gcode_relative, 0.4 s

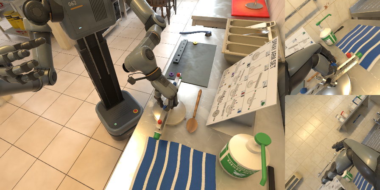R 547 -280 1349, 30 95 11, 93 -32 18, 96, tips 17 -13 122, 29 106 123, 6 107 125, -18 107 121. L 681 14 1002, 6 -7 -100, -93 -37 -3, 9, tips 17 -33 123, 25 -59 125, 6 -59 123, -14 -43 56. Base. Camera 955 -247 1529, -56 33 -76, 59 80 -9

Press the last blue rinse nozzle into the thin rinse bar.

T2 G91 G1 X0.8 Y-2.3 Z-0.5 A0.0 B0.0 C0.0 S0.0
T2 M100 (thumb) 1.1 1.5 0.6
